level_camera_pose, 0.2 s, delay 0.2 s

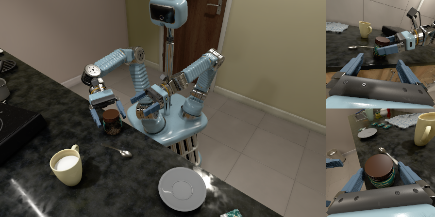R -192 552 630, 48 47 -74, -84 0 -54, 94. L -86 540 704, -78 21 -59, -60 0 80, 94. Camera 611, 1 62 79, 100 -2 0
R452638407548547426416500446094 L478635426422521441440500580094

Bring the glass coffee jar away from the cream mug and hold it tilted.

R450621417546560435414512450087 L473636422
